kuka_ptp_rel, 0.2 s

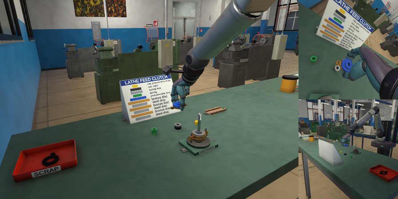R joints 5 31 -8 94 0 18 7, 636 -114 115, 1 0 -100, 95 -31 1, 45, tips 16 16 124, 24 76 125, 6 76 125, -10 43 56, -22 42 51. Torso joints 681. Base. Camera 73 385 395, 80 -50 -32, -54 -84 -3

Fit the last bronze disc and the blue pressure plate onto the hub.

PTP_REL {A1 -1.06, A2 -4.74, A3 -0.97, A4 2.46, A5 -0.74, A6 2.30, A7 0.61}
GRIP(29.7)
